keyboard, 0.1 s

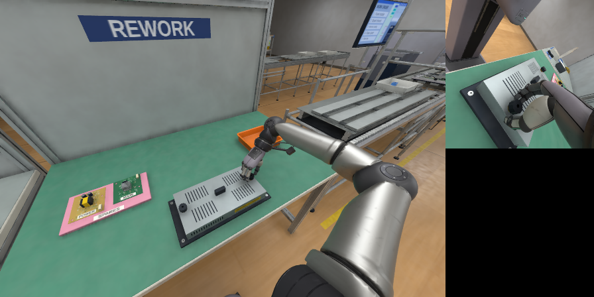R 109 441 375, 1 100 1, -79 1 -61, 33, tips 13 16 105, 20 62 105, 6 62 105, -9 34 55. Base. Camera 1305, 0 63 77, 100 0 0

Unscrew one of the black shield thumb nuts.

> e12 x1
